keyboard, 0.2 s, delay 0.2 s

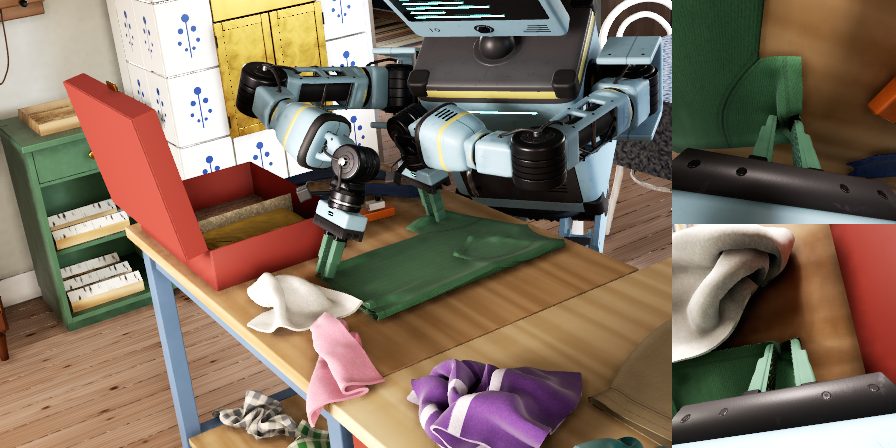R -107 774 1678, -37 90 -22, -50 0 87, 20. L 122 775 1903, 18 98 11, -51 0 86, 20. Base. Camera 791, -4 38 93, 99 11 0

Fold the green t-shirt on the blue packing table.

R> x8 L> s1 x8
